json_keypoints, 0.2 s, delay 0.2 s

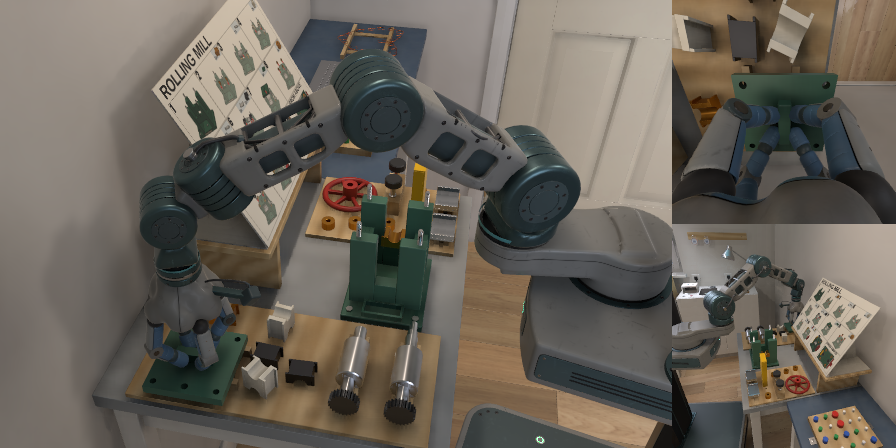R 607 334 52, 0 0 -100, 55 83 0, 21, tips 0 -19 156, 21 0 157, 0 21 156, -19 0 157. Base. Camera 156 875 849, 30 -71 -63, -92 -39 0
{"arm": {"points": [607.3, 334.2, 172.3, 595.6, 316.7, 52.4, 618.3, 351.0, 52.2], "thumb": [0.0, -19.1, 156.0], "index": [21.0, 0.0, 156.7], "middle": [0.0, 21.0, 156.3], "ring": [-19.2, 0.0, 156.8]}, "base": [0.0, 0.0, 0.000]}

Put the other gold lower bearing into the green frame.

{"arm": {"points": [606.7, 338.0, 173.0, 599.3, 326.9, 53.0, 613.9, 348.9, 53.0], "thumb": [0.0, 1.4, 144.4], "index": [-11.8, 0.0, 135.2], "middle": [0.0, -9.9, 136.2], "ring": [13.7, 0.0, 134.9]}, "base": [0.0, 0.0, -0.001]}
